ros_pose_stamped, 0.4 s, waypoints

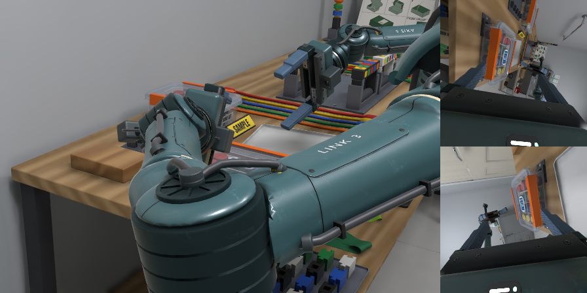R 417 -167 904, 25 89 -39, 0 -41 -91, 110. L 416 91 905, 25 -89 -39, 0 -41 91, 110. Base. Camera 3 802 1213, 46 -81 -36, -86 -50 4
right_pose: {position: {x: 0.4167, y: -0.1668, z: 0.9043}, orientation: {x: -0.832, y: 0.066, z: -0.105, w: 0.541}}
right_gripper: {position: 0.1097}
left_pose: {position: {x: 0.4159, y: 0.0905, z: 0.9052}, orientation: {x: 0.832, y: 0.069, z: 0.103, w: 0.541}}
left_gripper: {position: 0.1098}
base: {forward: 0.0000, left: 0.0000, turn_left: 0.000}

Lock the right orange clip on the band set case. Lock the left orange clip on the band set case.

right_pose: {position: {x: 0.4098, y: -0.1803, z: 0.9159}, orientation: {x: -0.832, y: 0.066, z: -0.105, w: 0.541}}
left_pose: {position: {x: 0.4089, y: 0.1037, z: 0.9168}, orientation: {x: 0.831, y: 0.068, z: 0.102, w: 0.542}}
base: {forward: -0.0001, left: -0.0001, turn_left: 0.000}
